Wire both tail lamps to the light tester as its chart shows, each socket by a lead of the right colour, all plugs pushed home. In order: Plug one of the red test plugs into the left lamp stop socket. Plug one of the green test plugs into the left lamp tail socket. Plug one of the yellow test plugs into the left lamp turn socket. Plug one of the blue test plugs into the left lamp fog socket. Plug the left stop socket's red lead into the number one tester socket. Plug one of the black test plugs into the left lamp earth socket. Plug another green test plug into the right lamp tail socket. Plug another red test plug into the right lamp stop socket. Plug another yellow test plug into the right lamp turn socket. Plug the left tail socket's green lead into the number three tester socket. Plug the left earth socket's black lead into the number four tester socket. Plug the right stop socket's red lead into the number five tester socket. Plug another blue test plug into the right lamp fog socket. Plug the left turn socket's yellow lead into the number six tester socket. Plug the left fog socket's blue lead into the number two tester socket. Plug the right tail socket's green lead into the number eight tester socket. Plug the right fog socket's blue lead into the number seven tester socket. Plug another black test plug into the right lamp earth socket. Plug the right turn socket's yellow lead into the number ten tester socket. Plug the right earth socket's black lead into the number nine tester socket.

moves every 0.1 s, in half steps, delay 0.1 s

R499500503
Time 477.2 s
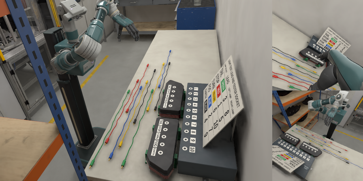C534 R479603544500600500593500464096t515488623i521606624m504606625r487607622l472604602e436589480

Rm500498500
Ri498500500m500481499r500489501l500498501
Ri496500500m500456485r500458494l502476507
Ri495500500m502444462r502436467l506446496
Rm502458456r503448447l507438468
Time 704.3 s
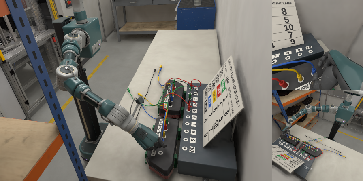C534 R511672407548582532558498418012t519527607i518564607m506544566r490542558l478540553e410615461

R479410491m500500505r500500504l500500502
R486406501t499501500m500499504r500501504l500500502e480468497
R489410532m500499504r500500502e464466495
R491422564m500500502r500500502
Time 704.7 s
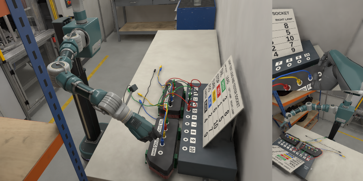C534 R507653405548582532558498418011t518528606i518565607m506544572r490541564l478540557e404608460

R492446594m500500501l500500502
R496468605r500500501
R499486574
Rl501499501
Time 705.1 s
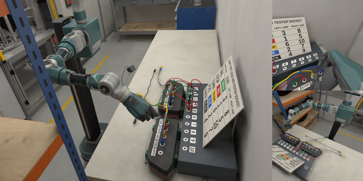C534 R506643423548582531558497418011t517528606i518565607m506544574r490541566l478540559e392605460

hold
R499500503
hold
B500494500
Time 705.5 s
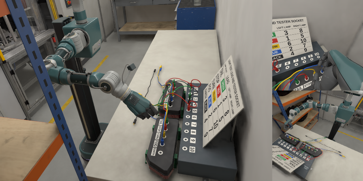C534 R506643424548582532558498418011t517528606i518565607m506544574r490540566l479539560e390605460

B499483500
B498473500
B498468500
B498470500
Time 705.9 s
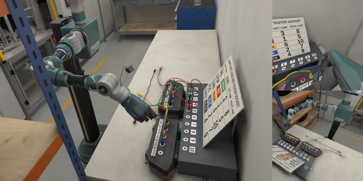C534 R503643415548582532558498418011t517528606i518565607m506544574r490540566l479539560e387605451

B498478500
hold
hold
hold
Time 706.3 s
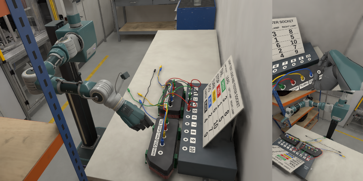C534 R501643409548582532558498419011t517528606i518565607m506544574r490540566l479539560e385605445

hold
hold
hold
hold
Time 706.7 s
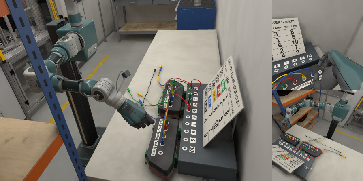C534 R502643410548582532558498418011t517528606i518565607m506544574r490540566l479539560e386605446

hold
hold
R504496554498494501500
R512494605496488501500
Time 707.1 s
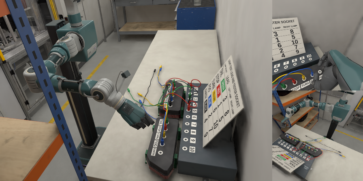C534 R501643411548582532558498419011t517528606i518565607m506544574r490540566l479539560e385605446

R516500632494484502500
R516510633495484504500
R518516631495484504500
R517516629495484504500
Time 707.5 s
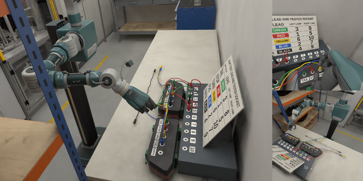C534 R505644438542584534567496426011t517528606i518565607m506544574r490540566l479539560e384605446

R517516629497484503500
R518516631497486503500e535498497
R518518631494486502500e544498497
R515518630494484502500e551498499
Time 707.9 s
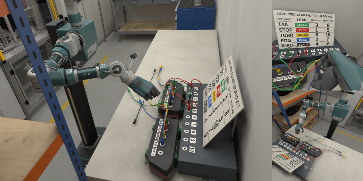C534 R509649468536586535575495434011t517528606i518565607m506544574r490540566l479539560e392605446

R515516630497484503500e560502500
R517516629497484503500e571502506
R517516629494484502500e582502511
R517516629494484502500e588500516
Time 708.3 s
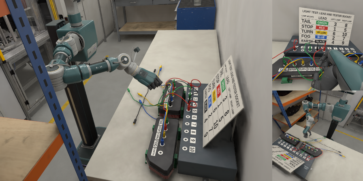C534 R513653496530588536583495444011t517528606i518565607m506544574r490540566l479539560e407605447

R517516629495486504500
R517516629495486504500
R517516629496484501500
R518516631496484501500e602508550
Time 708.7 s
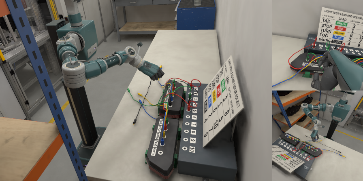C534 R516656519525590536588495452011t517528606i518565607m506544574r490540566l479539560e423606451

R517516629494484502500e600506557
R517516629494484502500e598508567
R515516630495486504500e595510576
R515518630495486504500e590508585
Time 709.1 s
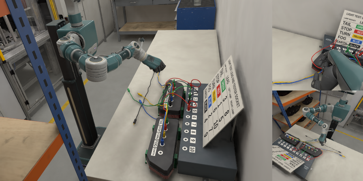C534 R520659547519592536593495463011t517528606i518565607m506544574r490540566l479539560e445608464

R517518629496484501500e582508592
R517516629496484501500
R517516629496486501500
R517516629494486502500e558512608
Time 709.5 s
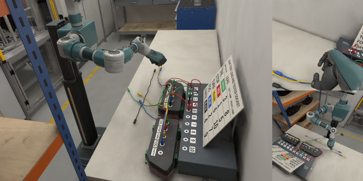C534 R524663574513593534596497473011t517528606i518565607m506544574r490540566l479539560e463610483

R517518629494484502500e550504609
R517520629496484501500e541510613
R515532619496484501500
R514544604496484501500e514556595
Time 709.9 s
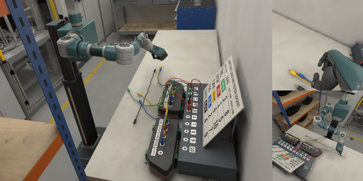C534 R527668601507594532599498484011t517528606i518565607m506544574r490540566l479539560e474612506

R508568570496486501500e495594564
R503586533496488501500e480612536
R499588507498492501500e474598515
R499578498500494500500e473580508
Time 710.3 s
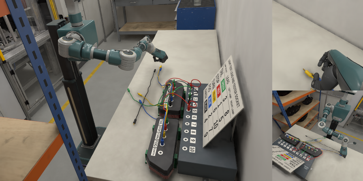C534 R529683614502596529600500495011t517528606i518565607m506544574r490540566l479539560e474628521

R499546498
hold
hold
R497500499
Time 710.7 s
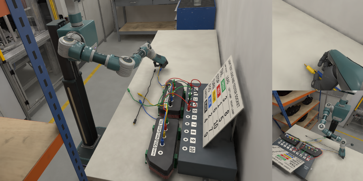C534 R529691614501596530600500496011t517528606i518565607m506544574r490540566l479539560e471639522

hold
hold
R497500499
R499502496
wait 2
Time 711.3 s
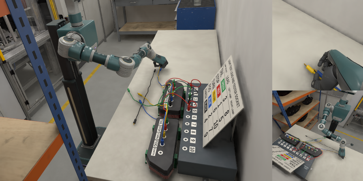C534 R529691613501595530600500496011t517528606i518565607m506544574r490540566l479539560e470639522

hold
R498512518
R498526533502498499500
R496532534502496499500
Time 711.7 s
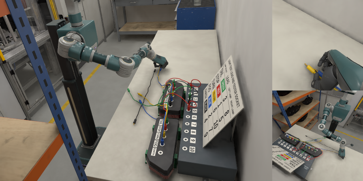C534 R529693615501595530600500496011t517528606i518565607m506544574r490540566l479539560e470639523

R498528518
R499518507
Ri500501501
hold
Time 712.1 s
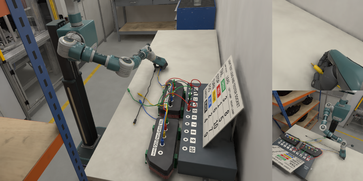C534 R529697619501595531600499498010t517529605i518565607m506544574r490540566l479539560e469642528

hold
Rt500504501i500496501
hold
Ri500496501
Rt500503501i501496501
Ri500496501
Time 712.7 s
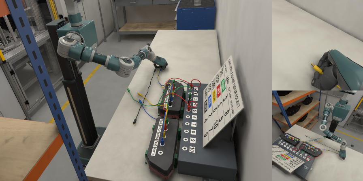C534 R529697619501595531600499498005t518532606i518562607m506544574r490540566l479539560e469642528

Ri500496501
Rt500500499i500498499
Rt501508496i502492495m500500498r500500498l500500498
Rt501514492i503487491m500500497r500500497l501500497
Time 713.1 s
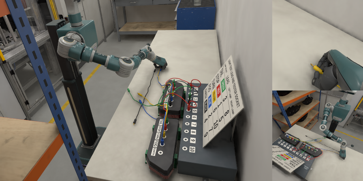C534 R529697619501595531600499498003t518533606i518559608m506544574r490540566l479539560e469642528

Rt501516492i502486492m500500497
Rt501516493i502486493m500500497r500500497l501501497
Rm500500497r500500497
Ri500486493m500500497l500500498
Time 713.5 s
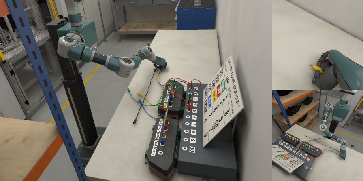C534 R529697619501595531600499498000t518536603i521557606m506544570r490540563l479539557e469642528

Rm500500497r500500497l500500498
hold
Rt503514493i502485492m500500497r500501497l500501498
R499502496
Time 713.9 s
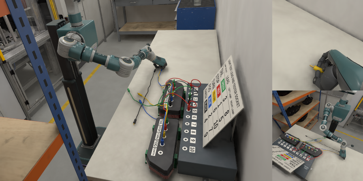C534 R529697619501595531600499498000t517536604i520557606m506544567r490540559l479540554e469642528

R497490497
R497476497m500501498r499501498l500501498
R497462499t503513494i503487492
R498466501t503508497i502491495m500501498
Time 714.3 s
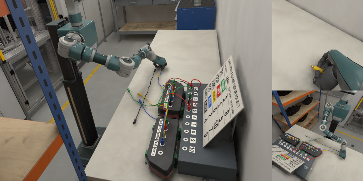C534 R529695619501595531600500498000t517536604i519557607m506544564r490541557l479541552e470641527

R498482501t502504499i501494497r500501499l500501499
Rt502505498r500502499
hold
hold
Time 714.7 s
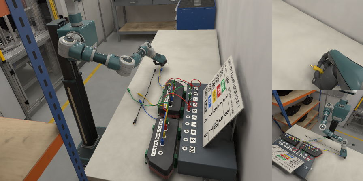C534 R529691619501595531600500498001t518535605i518557607m506545562r490543555l478542550e471640526

R489460468493492494500e509472462
R480426433486484486500e512450422
R473428401483482483500t501507497i501493496e502448396
R468454386483482485500t502509496i502491495e486458383
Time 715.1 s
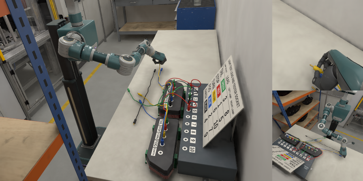C534 R527683612504596526600495503001t518535605i518557607m506545562r490544555l478542550e472634519

R465466378483482485500t502511495i502489493
R464470377482482488500t502512494i503488492
R465470378482482488500t502514493i503487491e452462384
R465472378483482485500t502515492i503485491e442454386
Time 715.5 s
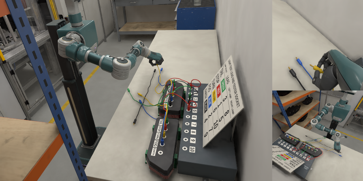C534 R521675587513598515597485517001t518535605i518557607m506545562r490544555l478542550e467627494

R465472378483482485500
R465472380481482486500t502516492i503484491
R465472380482482488500i503484490
R465472380484482487500e395456408
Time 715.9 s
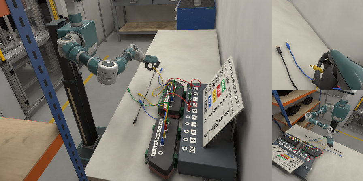C534 R514669560523597505592477532000t518536605i519557607m506545562r490544555l478542550e452618471

R465472380484482487500e386454418
R466472382483482485500t503515493i503485491e378460430
R466472382483482485500t503514493i503486491e369466442
R468472381483482485500t503512495i503488493e365468453
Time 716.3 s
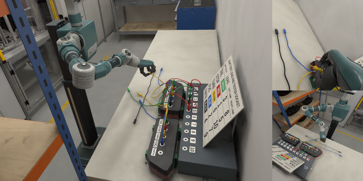C534 R507662530534594496583472549000t518536605i519557607m506545562r490544555l478542550e421608450

R470472381483482485500t502508497i501492495
R473474384484484487500t502507498i502492496
R482474395484484487500
R493476408486484486500
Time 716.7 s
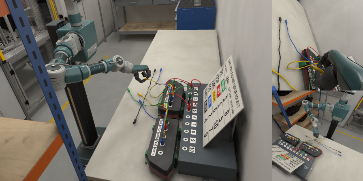C534 R501656504545589490573470562001t518535606i519557608m506545562r490544555l478542550e395604446

R503478415487484488500
R515478419485484489500
R524478419484484487500
R535476419483484485500
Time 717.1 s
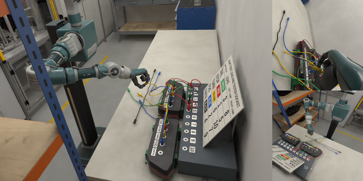C534 R502652487553584487564471571001t518535606i520557608m506545562r490544555l478542550e387603446

R553472417483482483500t502510495i501491494
R573470419481480484500t502508496i501492496
R591470427481480484500t502509495i501492495
R602470436480480482500t502508496
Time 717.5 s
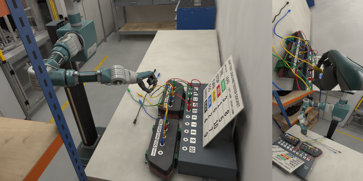C534 R514646469563576484552474582001t518535606i519557607m506545562r490544555l478542550e392603446

R606472441482482481500t502510496i501491495
R606474443483482483500t501508497i500492496
R605478445483482483500t501509496i500492495e617532533
R595492452483484483500t501508496i500492496e614544543
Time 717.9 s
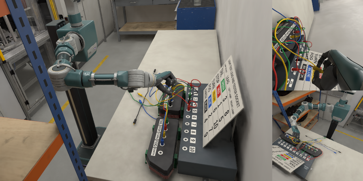C534 R537640455574566485536480591001t519535606i520557608m506545562r490544555l478542550e413607448

R570534464481484484500t502510495i502491495e594556547
R542572475481484484500t502512494i502489494e572568547
R516594487483486483500t502514493i503488493e548576539
R501596497486488486500t501509496i501492496e533572534
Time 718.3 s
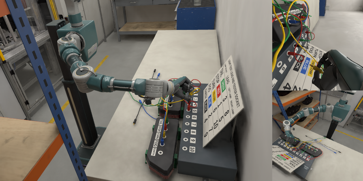C534 R553646447582555488522488597001t519535606i518557608m506545562r490544555l478542550e434617457

R496582501491492493500t501508496e528554532
R497560503495496498500e521530526
R497532503497500499500
hold
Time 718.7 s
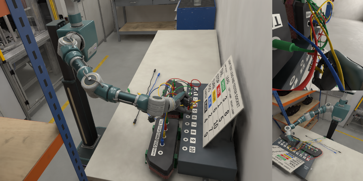C534 R554665446586550490515493599001t519535606i518557608m506545562r490544555l478542550e438630463

hold
hold
hold
hold
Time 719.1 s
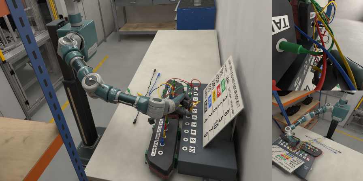C534 R554665446586549490515493599001t519535606i518557608m506545562r490544555l478542550e438630463

R498496505
R497494508
hold
hold
R497498503
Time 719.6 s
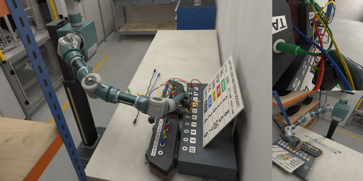C534 R554665446586549490515494599001t519535606i518557608m506545562r490544555l478542550e437630463

hold
R498500505496500501500
R498504505488500507500
R497506503480502510500
R497506503477502513500
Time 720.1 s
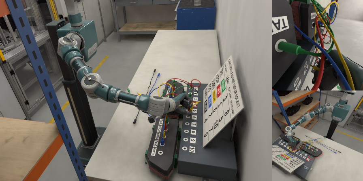C534 R554666446584552485516502599001t519535606i518557608m506545562r490544555l478542550e437628462

R497506503481502512500
R497500503490500506500
R497500503
hold
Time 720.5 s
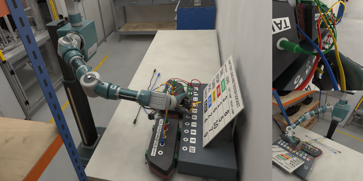C534 R553667446581555480516511598001t519535606i518557608m506545562r490544555l478542550e437627461

hold
R497498503500504500500
R495500504500508500500
R495504504
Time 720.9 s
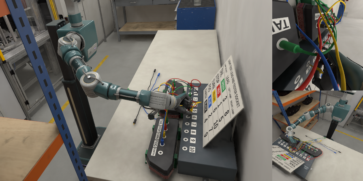C534 R553667446581555479518511598001t519535606i518557608m506545562r490544555l478542550e437627461

R495506504
R496508506
R495506504
R491502506
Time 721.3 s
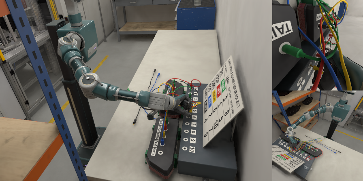C534 R553669446581555478519511597001t518535606i518557608m506545562r490544555l478542550e435628460

R489502504
R489504504t501509496i502491495
R489506504t502511495i502490494
R491508504500502506500t502513494i503488493
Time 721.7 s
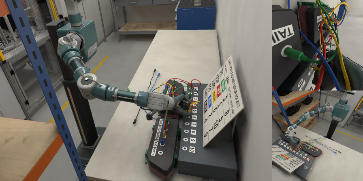C534 R552669447581555478519511597001t518535606i518557608m506545562r490544555l478542550e433628459

R494508502502502510500t503514492i503486491
R496508501503502512500t503516491i504485489
R496508501503502512500t503517490i504483488
R494510502499500509500
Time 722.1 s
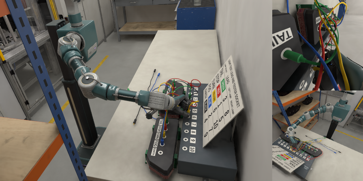C534 R551671447577560478520511597000t518536606i518557608m506545562r490544555l478542550e434627460

R494512502500500504500
R494516502t502518490
R494518502
R494520502
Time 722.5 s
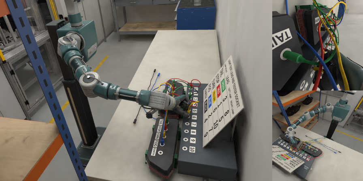C534 R551671447576562478520510597000t517536605i518557608m506545562r490544555l478542550e436627461

R494522502
R494526502
R494530502
hold
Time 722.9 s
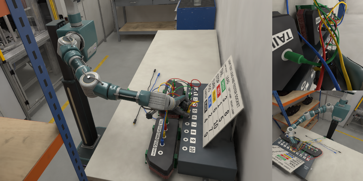C534 R551672447576561478520510597000t515536605i518558608m506545562r490544555l478542550e436627461

hold
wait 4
R497512503499500503500t505515493i503484490m500500501r500499501l500499501
R497500503500500500500t504506497i501493495m500499505r500499502
R498498505t504496501i500504499m500497508r500496506l501497505
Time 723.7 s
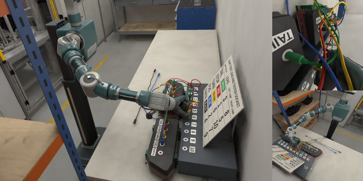C534 R551672447575562478520510597000t514536605i518558608m506545562r490543555l478542550e437627461

Rt503493502i499508500m500499507r500498509l501498508
Rt502492503i499509501r500499509
R498498505t501494502i499506501m500500504r500500507
Rt500498500i500502500m500500505r500500505l500500502
